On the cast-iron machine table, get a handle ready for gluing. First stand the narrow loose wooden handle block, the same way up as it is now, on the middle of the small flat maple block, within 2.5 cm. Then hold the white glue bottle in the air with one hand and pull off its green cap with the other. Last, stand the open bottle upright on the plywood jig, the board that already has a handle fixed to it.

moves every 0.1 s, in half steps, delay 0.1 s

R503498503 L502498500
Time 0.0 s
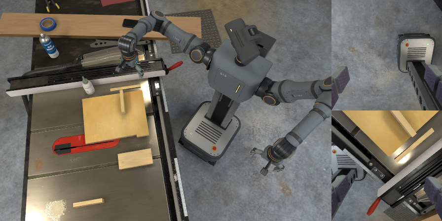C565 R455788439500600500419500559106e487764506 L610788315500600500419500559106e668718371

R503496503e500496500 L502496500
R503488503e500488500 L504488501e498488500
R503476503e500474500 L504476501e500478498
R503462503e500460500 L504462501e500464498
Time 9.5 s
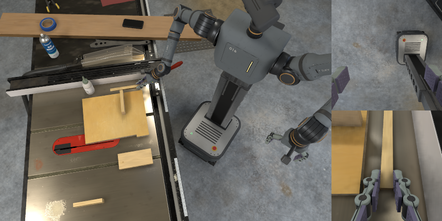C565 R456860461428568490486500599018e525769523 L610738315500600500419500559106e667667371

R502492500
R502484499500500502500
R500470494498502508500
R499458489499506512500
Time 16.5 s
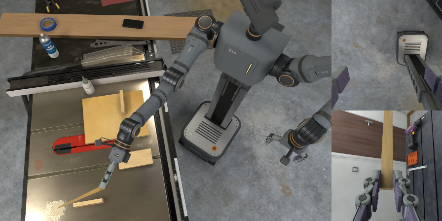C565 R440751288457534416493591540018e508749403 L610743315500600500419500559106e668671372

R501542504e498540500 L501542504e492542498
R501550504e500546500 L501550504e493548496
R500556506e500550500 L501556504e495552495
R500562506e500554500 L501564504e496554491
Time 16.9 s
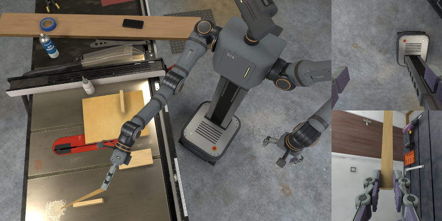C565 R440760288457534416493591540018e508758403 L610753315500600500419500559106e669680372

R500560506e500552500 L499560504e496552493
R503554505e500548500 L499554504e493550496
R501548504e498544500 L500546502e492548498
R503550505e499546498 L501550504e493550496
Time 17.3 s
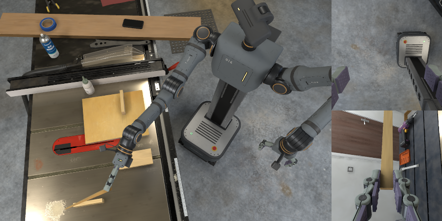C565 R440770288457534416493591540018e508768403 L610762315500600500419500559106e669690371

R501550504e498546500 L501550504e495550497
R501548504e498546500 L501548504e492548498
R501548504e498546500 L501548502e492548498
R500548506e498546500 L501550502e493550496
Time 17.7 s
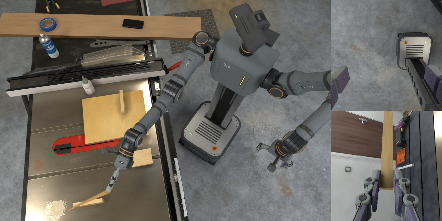C565 R440780288457534416493591540018e508777403 L610772315500600500419500559106e669700371

R500552506e500548500 L501552504e495550495
R501550504e500546500 L501550504e493548496
R501546504e500544498 L501548504e492548498
R503548505e499546498 L500548502e492548498
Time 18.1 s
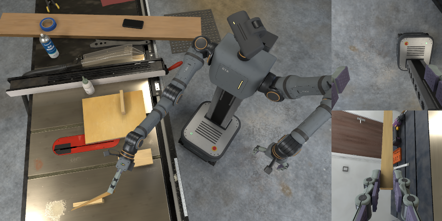C565 R440790288457534416493591540018e508786403 L610782315500600500419500559106e669709371

R503546505e500546500 L500548502e492548498
R501550504e500546500 L501550502e493548496
R501548504e498544500 L501550504e495548497
R501548504e498544500 L501548504e494548499
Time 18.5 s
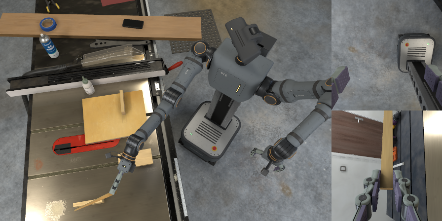C565 R440798288457534416493591540018e508796403 L610790315500600500419500559106e669718371

R501548504e498546500 L501548504e494548499
R501548504e498546500 L501546504e492548498
R501548504e498546500 L501548502e492548498
R501548504e500548500 L500550502e493548496
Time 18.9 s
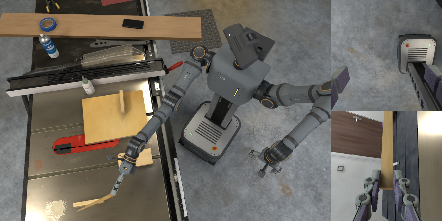C565 R440807288457534416493591540018e508805403 L610799315500600500419500559106e669727371

R501550504e500548500 L500552502e493550496
R501550504e500548500 L499550504e494550499
R501552504e500548500 L501552504e495550497
R501550504e500546500 L501550504e495550497
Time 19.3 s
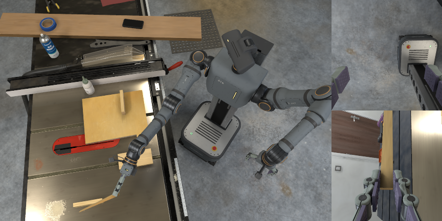C565 R440816288457534416493591540018e508814403 L610809315500600500419500559106e669737371

R501546504e498546500 L501548502e495548497
R501546504e498546500 L501546502e494548499
R501548504e500546500 L501548502e494548499
R501548504e500546500 L501548504e494548499
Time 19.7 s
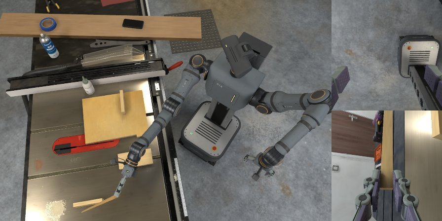C565 R440826288457534416493591540018e508824403 L610818315500600500419500559106e669746371

R501548504e500546500 L499550504e494548499
R501548504e500546500 L499550504e494548499
R501548504e498546500 L500548502e494548499
R501542504e498544500 L501542502e492546500
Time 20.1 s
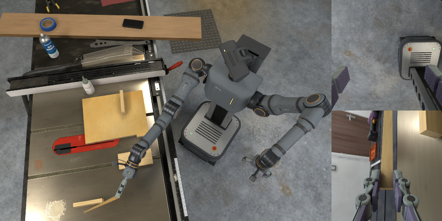C565 R440835288457534416493591540018e508833403 L610827315500600500419500559106e669755371

R501534504e499538498 L501534502e491542504
R501524504e499528498 L501526504e491532502
R501518504e499518498 L501518504e494522500
L501510502
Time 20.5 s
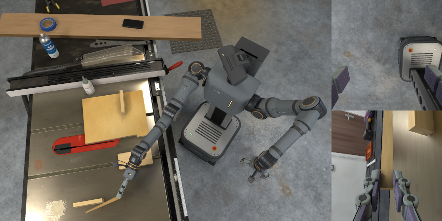C565 R440840288457534416493591540018e508839403 L610833315500600500419500559106e668762372

hold
hold
hold
R501510504
R501520504
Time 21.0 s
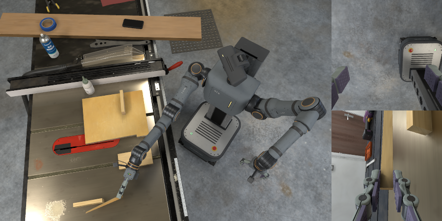C565 R440841288457534416493591540018e508840403 L610833315500600500419500559106e668763372

R499536506
R498546508
R496554507
R498550508500504500500
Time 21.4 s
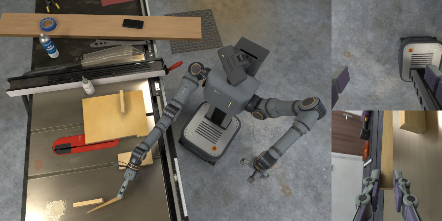C565 R439849289457534416493591540018e508844404 L610833315500600500419500559106e668763372

R497538505500510500500
R499524504500518500500
R498512501500524500500
R500506502500528500500
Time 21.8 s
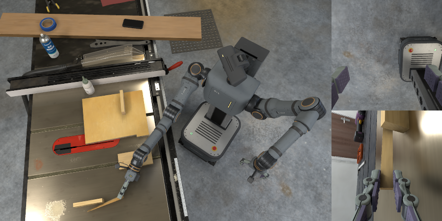C565 R439855289452534419496591541018e510845403 L610833315500600500419500559106e668763372

R501500504500528500500
R506498508500526500500
R509496513500524500500
R511496515500522500500
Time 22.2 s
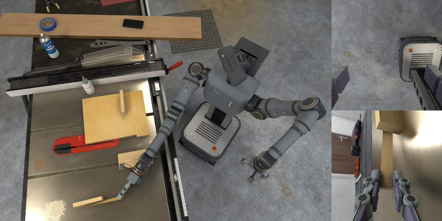C565 R439855289439534429503591541018e514845400 L611833315500600500419500559106e668763372

R512496517500522500500
R512494517502520499500
R516494518505520497500
R515492520507518498500
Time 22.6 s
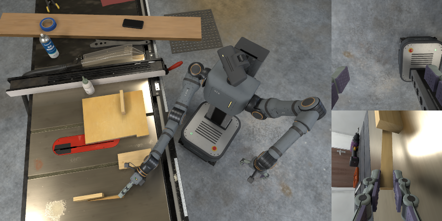C565 R441855291431535437508591541018e517846399 L611833315500600500419500559106e668763372

R517492521509516498500
R515494522511514499500
R512494517509512498500
R509494513505508497500
